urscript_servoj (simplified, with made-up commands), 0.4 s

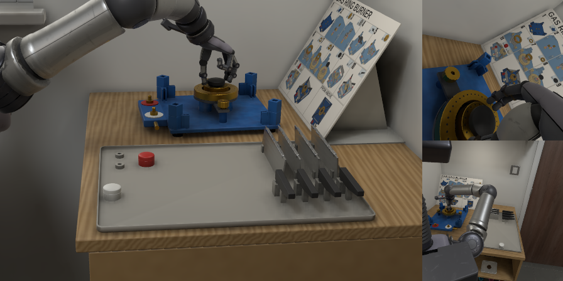R joints 134 37 46 95 -90 -53 61, 588 -141 98, 0 0 -100, 99 -11 0, 51, tips 13 7 105, 20 71 106, 5 71 106, -8 34 51. Torso joints 668. Base. Camera -393 -1390 549, 57 74 -36, 79 -61 2
servoj([2.3320, 0.6403, 0.8104, 1.6506, -1.5621, -0.9300, 1.0684])
rq_move(93)
set_thumb([0.013, 0.007, 0.105])
set_index([0.020, 0.071, 0.106])
set_middle([0.005, 0.071, 0.106])
set_ring([-0.008, 0.034, 0.051])
set_torso([0.668])
set_base([0.000, 0.000, 0.0000])

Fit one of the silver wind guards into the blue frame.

servoj([2.3646, 0.6458, 0.8259, 1.6270, -1.5133, -0.9674, 1.0181])
rq_move(88)
set_index([0.020, 0.072, 0.106])
set_middle([0.005, 0.072, 0.106])
set_ring([-0.008, 0.034, 0.055])
set_base([0.000, 0.000, 0.0005])
